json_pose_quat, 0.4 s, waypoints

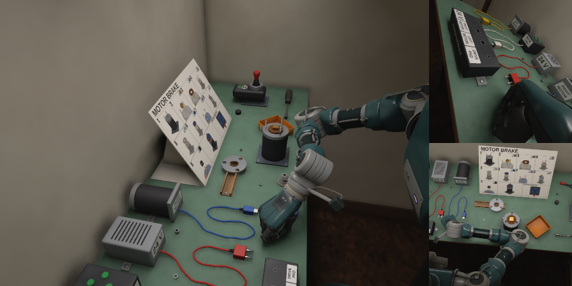R 382 74 0, 0 0 -100, 73 68 0, 1, tips 17 34 106, 18 57 108, 7 43 69, -9 40 62, -21 39 56. Base. Camera 387 577 682, 23 -77 -59, -96 -26 -4
{"arm": {"position": [0.382, 0.074, 0.000], "rotation": [0.001, -0.399, -0.917, -0.002], "gripper": 0.001, "thumb": [0.017, 0.034, 0.106], "index": [0.018, 0.057, 0.108], "middle": [0.007, 0.043, 0.069], "ring": [-0.009, 0.040, 0.062], "little": [-0.021, 0.039, 0.056]}, "base": [0.000, 0.000, 0.000]}

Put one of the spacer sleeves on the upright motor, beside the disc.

{"arm": {"position": [0.383, 0.071, 0.024], "rotation": [0.003, -0.399, -0.917, -0.006], "gripper": 0.000, "thumb": [0.018, 0.037, 0.104], "index": [0.019, 0.054, 0.106], "middle": [0.007, 0.043, 0.067], "ring": [-0.010, 0.041, 0.060], "little": [-0.021, 0.040, 0.054]}, "base": [0.000, 0.001, 0.000]}
